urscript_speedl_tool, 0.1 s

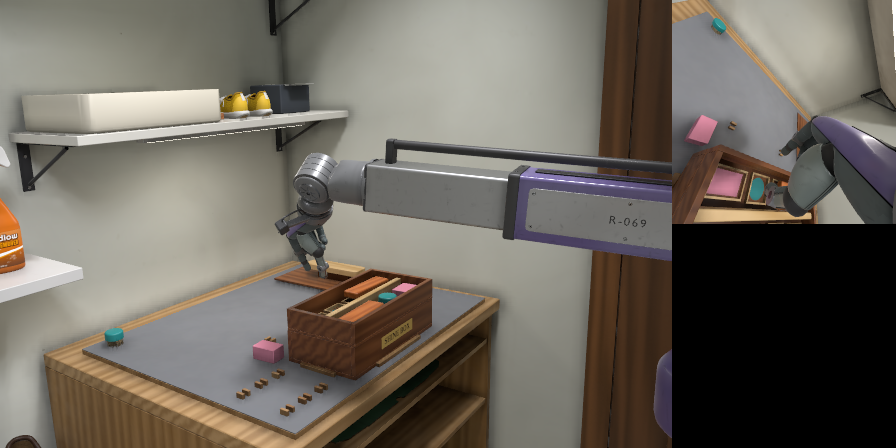R -53 350 1159, 27 95 17, -54 0 84, 24, tips 15 18 122, 15 77 123, 7 36 87, -8 31 78, -18 32 70. Base. Camera 535, -1 22 98, 100 3 0

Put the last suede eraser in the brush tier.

speedl(in_tool([0.143, 0.056, -0.039, -0.25, -0.09, -0.67]), a=5)
rq_move(191)
set_thumb([0.000, 0.000, 0.000])
set_index([0.000, 0.000, 0.000])
set_middle([0.000, 0.000, 0.000])
set_ring([0.000, 0.000, 0.000])
set_little([0.000, 0.000, 0.000])
set_base([0.000, 0.000, 0.00])
